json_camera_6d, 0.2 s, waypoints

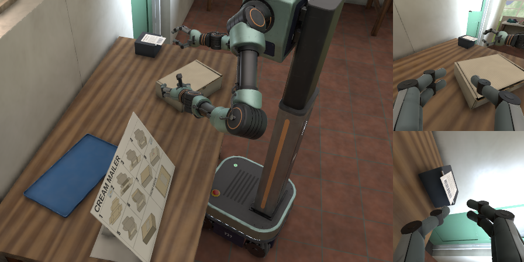R -110 -494 2009, -91 -20 35, -1 -86 -50, 30, tips 0 -24 146, 12 23 146, -12 23 147. L -100 -184 1605, -38 -34 86, 92 -25 31, 44, tips 0 31 145, 12 -30 146, -12 -30 147. Base. Camera 1944, 5 -71 -70
{"right": {"position": [-0.110, -0.494, 2.009], "rotation": [-0.404, 0.465, -0.788, -0.010, -0.864, -0.504], "gripper": 0.030, "thumb": [0.000, -0.024, 0.146], "index": [0.012, 0.023, 0.146], "middle": [-0.012, 0.023, 0.147]}, "left": {"position": [-0.100, -0.184, 1.605], "rotation": [-0.106, -0.908, -0.406, 0.917, -0.247, 0.313], "gripper": 0.044, "thumb": [0.000, 0.031, 0.145], "index": [0.012, -0.030, 0.146], "middle": [-0.012, -0.030, 0.147]}, "base": [0.000, 0.000, 0.000]}

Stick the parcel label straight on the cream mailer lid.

{"right": {"position": [-0.123, -0.473, 2.005], "rotation": [-0.278, 0.640, -0.716, -0.140, -0.764, -0.630], "gripper": 0.030, "thumb": [0.000, -0.024, 0.145], "index": [0.012, 0.023, 0.146], "middle": [-0.012, 0.023, 0.147]}, "left": {"position": [-0.100, -0.184, 1.605], "rotation": [-0.106, -0.908, -0.406, 0.917, -0.248, 0.313], "gripper": 0.043, "thumb": [0.000, 0.031, 0.145], "index": [0.012, -0.030, 0.146], "middle": [-0.012, -0.030, 0.147]}, "base": [0.000, 0.000, 0.000]}
